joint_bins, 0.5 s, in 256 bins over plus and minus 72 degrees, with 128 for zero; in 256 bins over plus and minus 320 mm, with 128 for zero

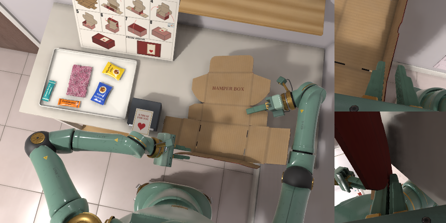R joints 59 23 -20 51 147 -146 55, 542 -201 935, -30 80 -52, 18 -49 -85, 2. L joints 74 50 -94 131 78 -33 -1, 344 10 934, 5 -82 -56, -100 -3 -4, 18. Torso joints 311. Base. Camera 273 60 1923, 21 5 -98, 18 -98 -1

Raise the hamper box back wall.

119 130 136 132 124 131 67 0 101 109 139 137 91 96 206 21 128 128 128 128
